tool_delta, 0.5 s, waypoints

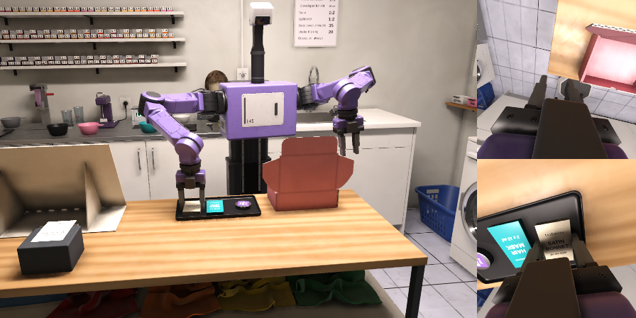R -164 506 1164, 0 100 0, -100 0 -4, 57. L 392 352 1279, 12 99 2, -99 12 -12, 38. Base. Camera 1384, 0 28 96, 100 1 0

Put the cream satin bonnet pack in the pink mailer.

R485420425500500497498 L500500500 B500500500
